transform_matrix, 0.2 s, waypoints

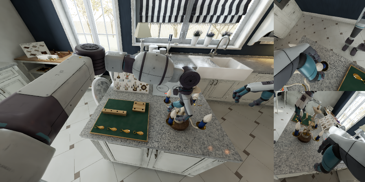R 666 -556 279, 0 0 -100, 38 93 -1, 46, tips 21 25 153, 30 91 154, 6 92 154. L 516 -130 228, 16 40 -90, 36 83 43, 43, tips 22 -27 153, 29 -90 155, 6 -90 155. Base. Head 13 40. Camera 130 19 696, 75 17 -64, 22 -98 0
right matrix: -0.927 0.376 -0.003 0.666 0.376 0.927 -0.005 -0.556 0.001 -0.006 -1.000 0.279; gripper: 0.046; thumb: 0.021 0.025 0.153; index: 0.030 0.091 0.154; middle: 0.006 0.092 0.154
left matrix: -0.919 0.360 0.160 0.516 0.394 0.829 0.398 -0.130 0.010 0.428 -0.903 0.228; gripper: 0.043; thumb: 0.022 -0.027 0.153; index: 0.029 -0.090 0.155; middle: 0.006 -0.090 0.155
base: 0.000 0.000 0.000
head: 0.219 0.690

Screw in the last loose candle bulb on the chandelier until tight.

right matrix: -0.923 0.384 -0.004 0.665 0.384 0.923 -0.005 -0.555 0.002 -0.006 -1.000 0.278; index: 0.029 0.091 0.155
left matrix: -0.997 -0.065 -0.038 0.516 -0.075 0.905 0.420 -0.131 0.007 0.421 -0.907 0.229; thumb: 0.022 -0.026 0.153; index: 0.029 -0.089 0.155
head: 0.217 0.690
